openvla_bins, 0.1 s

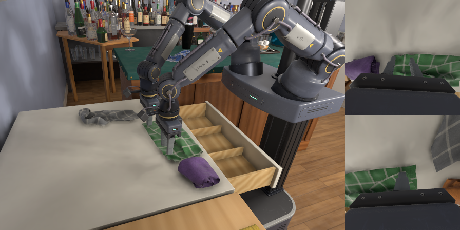R -98 30 942, -4 87 49, -41 -46 79, 0. L -19 109 769, -4 87 49, -40 -47 79, 39. Base. Camera 1301, 4 -87 -49

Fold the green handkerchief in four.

128 130 129 128 128 128 0 128 128 128 128 128 128 90 128 128 128
